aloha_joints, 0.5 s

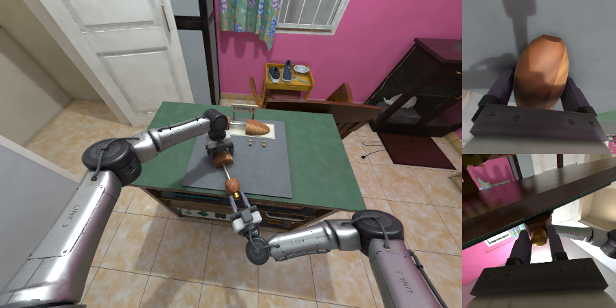R joints 59 27 -114 122 -48 -79 -75, 417 8 34, 88 47 1, -47 88 2, 32. L joints 80 20 -93 66 97 -85 -107, 603 98 31, -21 -11 -97, 46 -89 0, 83. Torso joints 310. Camera 231 9 598, 56 7 -83, 12 -99 0
[1.400, 0.341, -1.620, 1.149, 1.701, -1.479, -1.876, 0.88, 1.034, 0.468, -1.988, 2.128, -0.831, -1.384, -1.310, 0.34, 0.310]

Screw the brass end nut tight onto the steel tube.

[1.394, 0.343, -1.622, 1.154, 1.698, -1.471, -1.868, 0.46, 1.244, 0.356, -2.230, 2.134, -0.736, -1.563, -2.178, 0.00, 0.310]
